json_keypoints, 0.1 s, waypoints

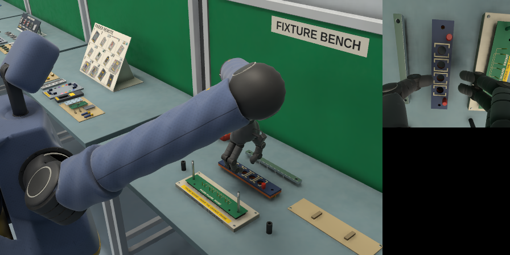R 702 -172 76, -1 0 -100, -99 -13 1, 52, tips 0 -38 162, 15 37 163, -15 37 163. Base. Camera -37 -1177 927, 41 77 -49, 87 -50 -5
{"arm": {"points": [702.5, -171.7, 195.5, 737.5, -167.1, 75.2, 665.7, -176.5, 75.8], "thumb": [0.0, -38.2, 162.1], "index": [15.2, 36.7, 163.2], "middle": [-15.2, 36.8, 163.3]}, "base": [0.0, 0.0, 0.000]}

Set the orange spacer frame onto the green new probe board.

{"arm": {"points": [715.8, -169.7, 181.1, 752.2, -164.5, 61.3, 680.4, -173.9, 61.0], "thumb": [0.0, -37.7, 162.0], "index": [15.2, 36.6, 163.3], "middle": [-15.2, 36.7, 163.4]}, "base": [0.1, 0.6, 0.000]}
